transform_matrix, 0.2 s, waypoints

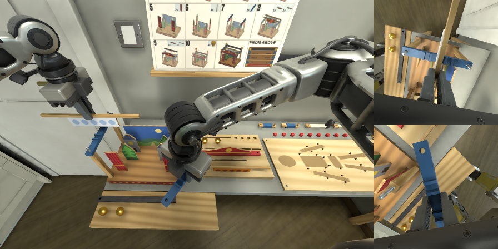R 290 -27 203, 0 0 -100, -69 -73 0, 19. L 470 243 296, 0 -1 -100, 99 -13 0, 7. Base. Head -7 47. Camera 119 -10 593, 68 -8 -73, -12 -99 0
right matrix: 0.727 -0.687 0.004 0.290 -0.687 -0.727 -0.001 -0.027 0.004 -0.002 -1.000 0.203; gripper: 0.019
left matrix: 0.135 0.991 0.002 0.470 0.991 -0.135 -0.006 0.243 -0.005 0.003 -1.000 0.296; gripper: 0.007
base: 0.000 0.000 0.000
head: -0.121 0.821

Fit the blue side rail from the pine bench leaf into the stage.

right matrix: 0.832 -0.555 -0.001 0.323 -0.555 -0.832 0.000 -0.033 -0.001 0.001 -1.000 0.247; gripper: 0.011
left matrix: 0.135 0.991 0.002 0.470 0.991 -0.135 -0.006 0.243 -0.005 0.003 -1.000 0.297; gripper: 0.000
